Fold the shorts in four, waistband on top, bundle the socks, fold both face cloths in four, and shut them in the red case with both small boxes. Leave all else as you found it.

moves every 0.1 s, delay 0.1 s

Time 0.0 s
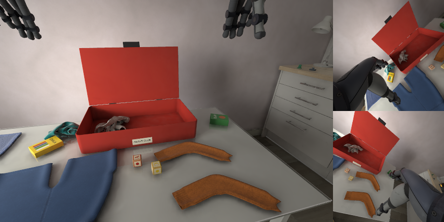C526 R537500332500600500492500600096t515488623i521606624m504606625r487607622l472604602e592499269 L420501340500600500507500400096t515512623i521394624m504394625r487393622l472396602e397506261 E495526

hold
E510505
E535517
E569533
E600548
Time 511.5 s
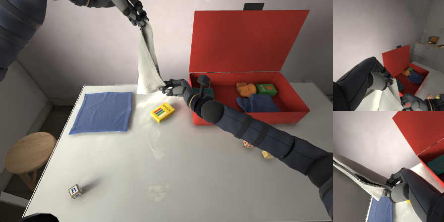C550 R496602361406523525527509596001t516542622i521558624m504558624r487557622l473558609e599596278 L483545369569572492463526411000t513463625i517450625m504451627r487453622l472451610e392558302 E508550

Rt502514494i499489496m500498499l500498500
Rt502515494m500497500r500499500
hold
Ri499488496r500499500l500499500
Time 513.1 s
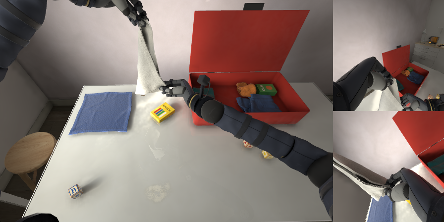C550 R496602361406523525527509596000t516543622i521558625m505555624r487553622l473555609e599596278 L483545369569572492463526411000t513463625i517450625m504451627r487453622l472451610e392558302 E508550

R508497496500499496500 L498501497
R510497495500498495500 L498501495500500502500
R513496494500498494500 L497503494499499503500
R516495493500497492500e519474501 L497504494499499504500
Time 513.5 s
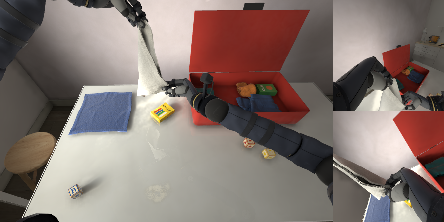C550 R499602359407527524526507596000t516543622i521558625m505555624r487553622l473555609e602592278 L483545368568573493463525411000t513463625i517450625m504451627r487453622l472451610e391558302 E508550

R519495491500497491500e521469500 L496505493500499504500
R520494491501497490500 L496506492500499504500
R520493490501496489500 L497507491500499504500
R519493490500496489500 L498508491499499505500
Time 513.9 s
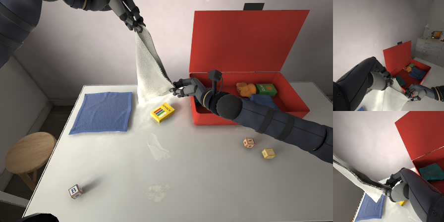C550 R507600356410539520523504597000t516543622i521558625m505555624r487553622l473555609e611581278 L481548365564577493463523410000t513463625i517450625m504451627r487453622l472451610e389557300 E508550

R519493491500496489500 L498509492499499505500
R519493491500496489500 L498510492500499505500e493495494
R519493491500496489500 L498513491500499504500e494498494
R518493491500496490500 L498513490500499504500e494500494
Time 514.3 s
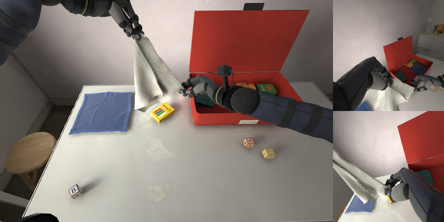C550 R515598352416553516518500598000t516543622i521558625m505555624r487553622l473555609e618567276 L480552362558581494463519409000t513463625i517450625m504451627r487453622l472451610e387556298 E508550

R517493491501496490500 L499515490499499504500
R517494491501496489500 L499516491499499505500
R516494492500497489500 L500517491499499505500
R515495492500497489500e505474494 L500519491500499505500e498501497
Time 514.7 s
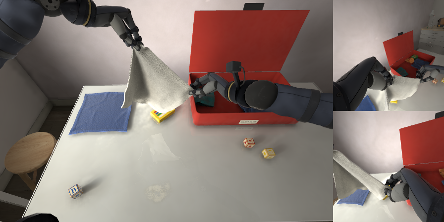C550 R522596348423563512513497599000t516543622i521558625m505555624r487553622l473555609e622556273 L479557358554584494463517409000t513463625i517450625m504451627r487453622l472451610e385556296 E508550

R514495492500496489500 L501520490500499505500
R514495492500496489500 L502520490500499504500
R513497491500496489500 L503522490499499504500
R513497492501496489500 L504523490499499505500
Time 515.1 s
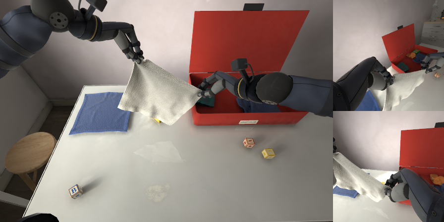C550 R529594345434575509508495600000t516543622i521558625m505555624r487553622l473555609e624547270 L479566354548588495464514408000t513463625i517450625m504451627r487453622l472451610e383558294 E508550

R513497493500496490500 L504524490499499505500
R511498492500497490500 L504524490500499505500
R510498492500497489500 L505524490500499505500
R509498492500496489500 L506525490500499504500
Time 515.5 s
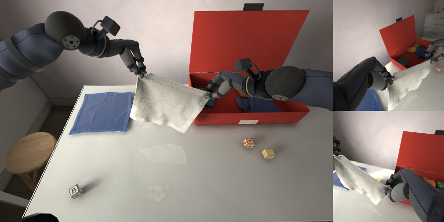C550 R535593341448585506501494600000t516543622i521558625m505555624r487553622l473555609e625541267 L481578350541591494465510407000t513463625i517450625m504451627r487453622l472451610e383560293 E508550

R509499493500496490500 L506524490499499504500
R507499494501497492500 L506521491499499504500
R506499496501498493500 L506517493500499503500
R504500496500498494500 L505514494500499502500
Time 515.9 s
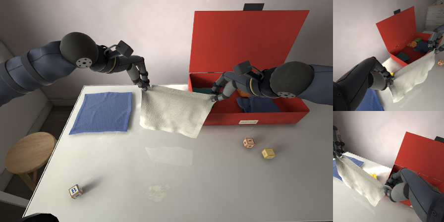C550 R539593338459591504495494600000t516543622i521558625m505555624r487553622l473555609e626538266 L483587346537593494465508407000t513463625i517450625m504451627r487453622l472451610e384563294 E508550

R503500497500499496500 L503511496500499502500
R502499498500499497500e499494499 L501508497500500502500
L501504498e501500501
Le499497500
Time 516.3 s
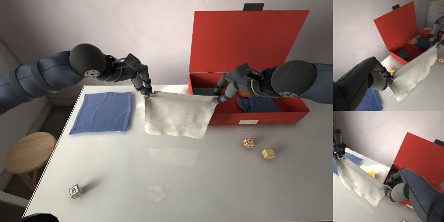C550 R541593337466594504493493600000t516543622i521558625m505555624r487553622l473555609e626536265 L485592344534594495466507406000t513463625i517450625m504451627r487453622l472451610e386565295 E508550

hold
hold
hold
hold
